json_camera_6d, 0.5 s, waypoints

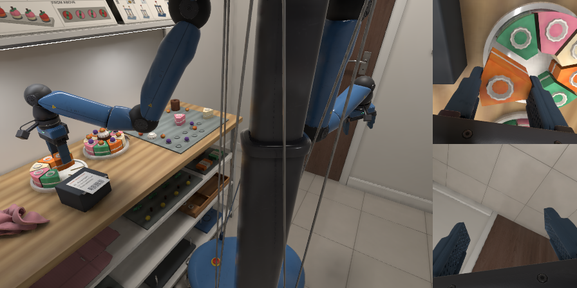R 629 -71 1125, 28 69 67, -96 26 13, 94. L -548 44 894, 0 86 51, -84 -28 47, 54. Base. Camera 603, 0 -86 -51
{"right": {"position": [0.629, -0.071, 1.125], "rotation": [0.080, 0.677, -0.731, -0.957, 0.258, 0.134], "gripper": 0.094}, "left": {"position": [-0.548, 0.044, 0.894], "rotation": [-0.547, 0.421, -0.723, -0.837, -0.279, 0.471], "gripper": 0.054}, "base": [0.000, 0.000, 0.000]}

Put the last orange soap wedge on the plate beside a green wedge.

{"right": {"position": [0.629, -0.071, 1.125], "rotation": [0.080, 0.677, -0.731, -0.957, 0.258, 0.134], "gripper": 0.094}, "left": {"position": [-0.547, 0.068, 0.907], "rotation": [-0.547, 0.423, -0.722, -0.837, -0.279, 0.471], "gripper": 0.044}, "base": [0.000, 0.000, 0.000]}
